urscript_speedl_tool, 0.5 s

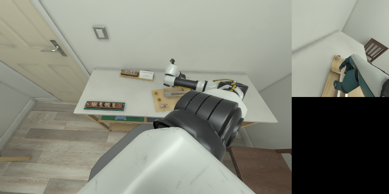R 285 615 508, 9 98 18, 100 -10 0, 25, tips 15 19 124, 15 74 125, 6 43 74, -10 40 66, -21 39 60. Base. Head -43 58. Camera 708, 0 85 52, 100 0 0

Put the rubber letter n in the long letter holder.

speedl(in_tool([0.044, 0.202, 0.072, -0.13, 0.05, 1.38]), a=5)
rq_move(190)
set_thumb([0.000, 0.000, 0.000])
set_index([0.000, 0.000, 0.000])
set_middle([0.000, 0.000, 0.000])
set_ring([0.000, 0.000, 0.000])
set_little([0.000, 0.000, 0.000])
set_base([0.000, 0.000, 0.000])
set_head([0.00, 0.00])
